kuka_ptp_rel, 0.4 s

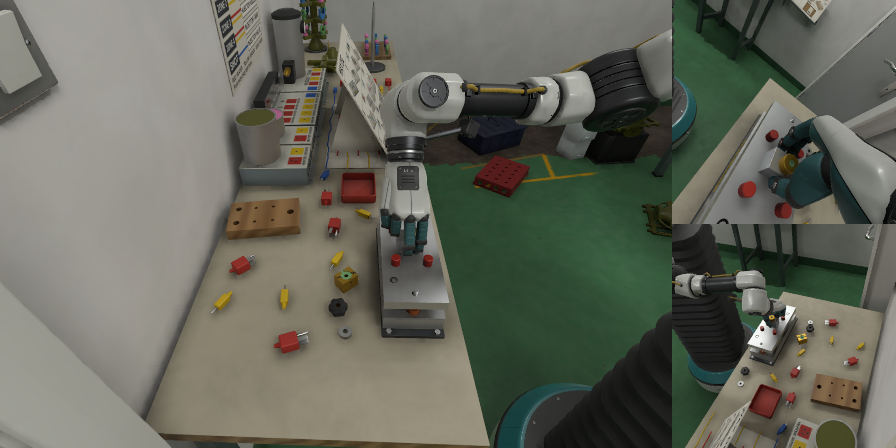R joints 19 37 77 71 -88 -74, 449 -391 102, 1 1 -100, 37 93 1, 24, tips 16 27 124, 24 66 125, 7 66 125, -10 43 56, -22 42 51. Torso joints 443. Base. Camera 701 2 550, -21 -71 -67, -95 32 -4

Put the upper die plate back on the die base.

PTP_REL {A1 -0.39, A2 -0.28, A3 -1.07, A4 -0.18, A5 0.73, A6 -1.23}
GRIP(9.2)
